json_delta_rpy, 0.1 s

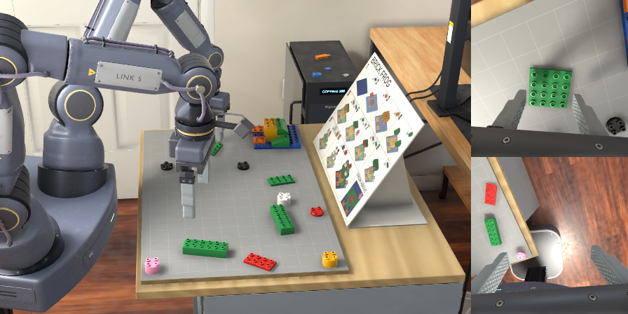R 422 -161 288, 0 0 -100, 0 -100 0, 110. L 304 499 58, 0 0 -100, 98 -18 0, 61. Base. Camera 689 -1326 1031, -15 86 -49, 99 17 1

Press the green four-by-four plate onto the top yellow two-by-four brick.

{}
